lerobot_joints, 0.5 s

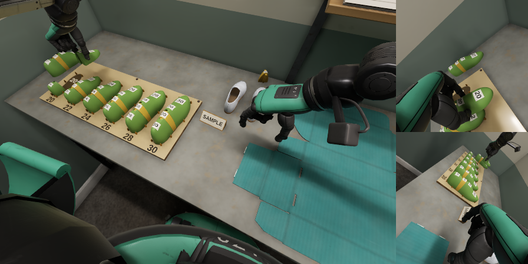R joints 84 51 -83 124 87 -55 -10, 380 -22 109, -1 0 -100, 17 99 0, 47, tips 15 4 124, 15 89 126, 6 44 74, -10 40 66, -21 39 59. L joints 113 75 -116 81 58 -80 94, 498 606 107, 0 0 -100, -11 -99 0, 15, tips 15 -26 124, 16 -66 125, 7 -45 63, -10 -43 56, -22 -42 51. Torso joints 240. Base. Head 20 51. Camera 125 26 465, 48 22 -85, 34 -94 -4
{"right_j1.pos": 83.8, "right_j2.pos": 51.0, "right_j3.pos": -83.3, "right_j4.pos": 123.6, "right_j5.pos": 87.2, "right_j6.pos": -55.1, "right_j7.pos": -10.2, "right_grip.pos": 49, "right_thumb_x.pos": 14.9, "right_thumb_y.pos": 4.0, "right_thumb_z.pos": 124.2, "right_index_x.pos": 15.1, "right_index_y.pos": 89.4, "right_index_z.pos": 125.6, "right_middle_x.pos": 6.3, "right_middle_y.pos": 43.6, "right_middle_z.pos": 74.3, "right_ring_x.pos": -10.0, "right_ring_y.pos": 40.0, "right_ring_z.pos": 65.9, "right_little_x.pos": -21.5, "right_little_y.pos": 39.1, "right_little_z.pos": 59.4, "left_j1.pos": 112.9, "left_j2.pos": 75.2, "left_j3.pos": -116.5, "left_j4.pos": 80.5, "left_j5.pos": 58.3, "left_j6.pos": -80.1, "left_j7.pos": 94.4, "left_grip.pos": 15, "left_thumb_x.pos": 15.1, "left_thumb_y.pos": -25.9, "left_thumb_z.pos": 123.9, "left_index_x.pos": 16.2, "left_index_y.pos": -66.2, "left_index_z.pos": 125.2, "left_middle_x.pos": 6.5, "left_middle_y.pos": -45.2, "left_middle_z.pos": 63.0, "left_ring_x.pos": -9.9, "left_ring_y.pos": -43.1, "left_ring_z.pos": 55.9, "left_little_x.pos": -21.8, "left_little_y.pos": -41.5, "left_little_z.pos": 51.1, "t1.pos": 240.2, "forward.pos": 0.0, "left.pos": 0.0, "turn_left.pos": 0.0, "pan.pos": 20.1, "tilt.pos": 51.2}

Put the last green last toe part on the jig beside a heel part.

{"right_j1.pos": 83.8, "right_j2.pos": 51.0, "right_j3.pos": -83.3, "right_j4.pos": 123.5, "right_j5.pos": 87.2, "right_j6.pos": -55.1, "right_j7.pos": -10.2, "right_grip.pos": 49, "right_thumb_x.pos": 14.9, "right_thumb_y.pos": 4.1, "right_thumb_z.pos": 124.2, "right_index_x.pos": 15.2, "right_index_y.pos": 89.6, "right_index_z.pos": 125.6, "right_middle_x.pos": 6.3, "right_middle_y.pos": 43.6, "right_middle_z.pos": 74.4, "right_ring_x.pos": -10.0, "right_ring_y.pos": 40.0, "right_ring_z.pos": 66.0, "right_little_x.pos": -20.9, "right_little_y.pos": 39.0, "right_little_z.pos": 58.9, "left_j1.pos": 110.1, "left_j2.pos": 85.3, "left_j3.pos": -115.4, "left_j4.pos": 76.7, "left_j5.pos": 56.3, "left_j6.pos": -71.0, "left_j7.pos": 84.8, "left_grip.pos": 0, "left_thumb_x.pos": 17.0, "left_thumb_y.pos": -48.4, "left_thumb_z.pos": 117.0, "left_index_x.pos": 19.0, "left_index_y.pos": -43.7, "left_index_z.pos": 117.2, "left_middle_x.pos": 6.5, "left_middle_y.pos": -44.5, "left_middle_z.pos": 62.9, "left_ring_x.pos": -10.0, "left_ring_y.pos": -43.4, "left_ring_z.pos": 55.7, "left_little_x.pos": -21.1, "left_little_y.pos": -40.7, "left_little_z.pos": 51.8, "t1.pos": 240.2, "forward.pos": 0.0, "left.pos": 0.0, "turn_left.pos": 0.0, "pan.pos": 20.1, "tilt.pos": 51.0}
